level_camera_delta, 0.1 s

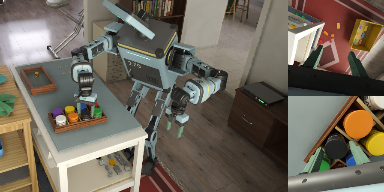R -229 998 1365, 0 100 -1, -98 0 18, 65. L 240 955 1204, 0 100 1, 68 1 -73, 62. Base. Camera 1072, 5 53 84, 100 -9 0

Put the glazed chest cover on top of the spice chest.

R500496500 L500500500 B500500500
